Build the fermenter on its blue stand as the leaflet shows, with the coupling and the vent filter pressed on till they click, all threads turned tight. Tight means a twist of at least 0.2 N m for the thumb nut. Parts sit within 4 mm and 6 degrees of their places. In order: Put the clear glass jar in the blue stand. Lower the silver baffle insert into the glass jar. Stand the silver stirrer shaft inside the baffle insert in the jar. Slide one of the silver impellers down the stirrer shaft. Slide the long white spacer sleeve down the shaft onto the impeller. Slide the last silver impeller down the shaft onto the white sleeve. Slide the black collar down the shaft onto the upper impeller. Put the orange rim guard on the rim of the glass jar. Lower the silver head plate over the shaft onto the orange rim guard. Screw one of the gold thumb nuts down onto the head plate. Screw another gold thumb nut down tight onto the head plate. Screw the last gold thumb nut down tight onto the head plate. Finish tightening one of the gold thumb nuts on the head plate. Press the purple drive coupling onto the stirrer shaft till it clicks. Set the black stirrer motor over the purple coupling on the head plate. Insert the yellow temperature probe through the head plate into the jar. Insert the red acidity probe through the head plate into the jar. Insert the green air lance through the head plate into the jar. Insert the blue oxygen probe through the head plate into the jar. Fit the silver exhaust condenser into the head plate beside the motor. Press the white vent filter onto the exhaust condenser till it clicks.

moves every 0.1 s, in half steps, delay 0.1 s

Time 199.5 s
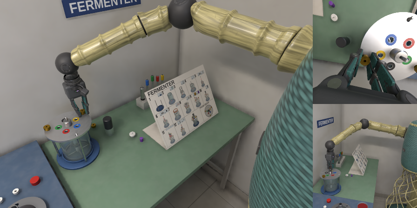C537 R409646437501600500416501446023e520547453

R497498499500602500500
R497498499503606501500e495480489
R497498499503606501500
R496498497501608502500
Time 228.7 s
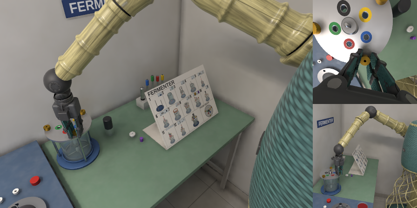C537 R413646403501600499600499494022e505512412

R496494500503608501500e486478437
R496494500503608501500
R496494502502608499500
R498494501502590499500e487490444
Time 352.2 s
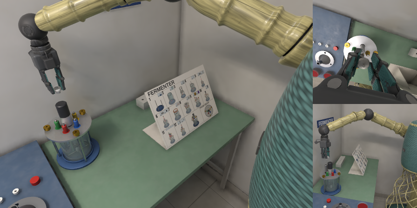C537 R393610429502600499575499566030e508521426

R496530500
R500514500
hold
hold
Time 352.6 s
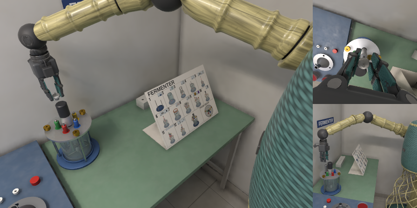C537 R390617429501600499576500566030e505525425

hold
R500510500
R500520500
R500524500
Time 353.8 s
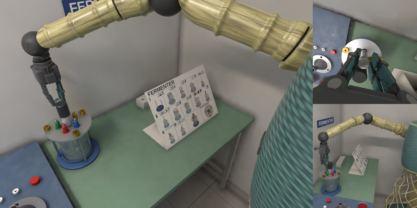C537 R390623428500600500576500565030e504529425

hold
hold
R499526498
R499514498
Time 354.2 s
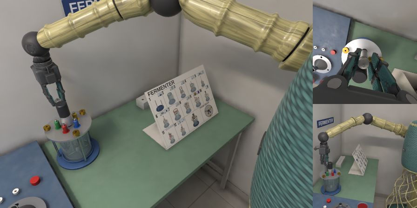C537 R390623428500600499576500565030e504530425

R499508498
R500502500
hold
hold
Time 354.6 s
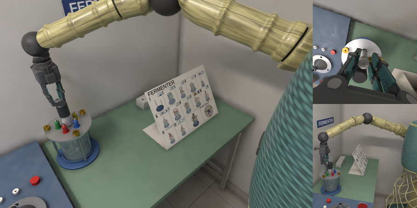C537 R390623428500600500576500565030e505529425

R499502498500500500516
hold
hold
hold
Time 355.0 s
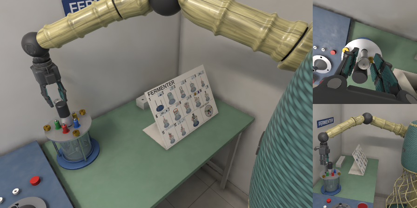C537 R390624428500600500576500565044e504529425

R500488500
R500472500
R502448499
R507426496
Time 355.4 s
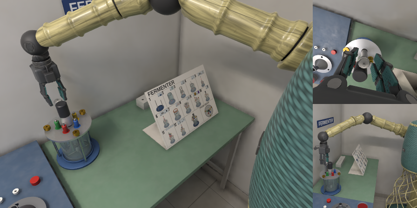C537 R390622428500600500576500565046e505527425

R519410488e525442505
R532408479e537430511
R540416478e538428510
R539430476e537436506
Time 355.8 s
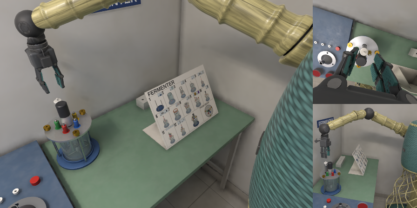C537 R394604426500600500576500565046e510515426

R530450480
R520470486
R511484495
R504492498
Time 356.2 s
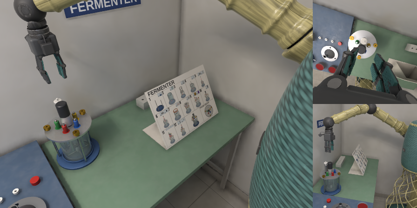C537 R401592422500600500576500565046e517504427

hold
hold
hold
hold
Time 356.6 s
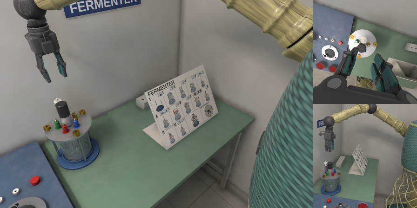C537 R401591422500600500576500565046e517503427

hold
hold
hold
hold
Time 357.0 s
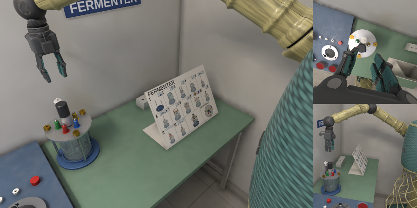C537 R401591422500600500576500565046e517503427

hold
hold
hold
hold
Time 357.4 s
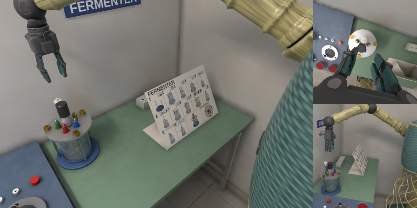C537 R401591422500600500576500565046e517503427

done
